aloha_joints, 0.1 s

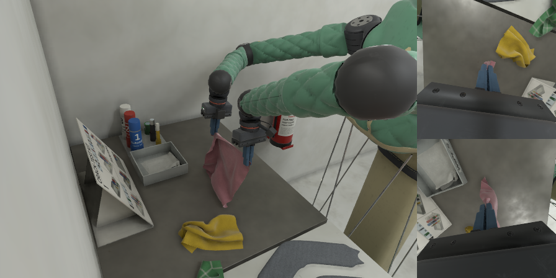R joints 62 46 -71 117 68 -93 -36, 688 -166 219, 7 2 -100, -98 -21 -7, 2. L joints 105 25 -123 119 -92 72 21, 612 47 220, 1 19 -98, 94 34 8, 2. Torso joints 856. Base. Camera 915 818 838, -17 -82 -55, -98 18 3
[1.826, 0.443, -2.138, 2.078, -1.600, 1.254, 0.366, 0.02, 1.085, 0.809, -1.246, 2.036, 1.194, -1.629, -0.630, 0.02, 0.856, 0.000, 0.000, 0.000]

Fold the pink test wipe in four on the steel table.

[1.801, 0.405, -2.158, 2.121, -1.676, 1.252, 0.476, 0.00, 1.037, 0.855, -1.256, 2.101, 1.135, -1.579, -0.608, 0.04, 0.856, 0.000, 0.000, 0.000]
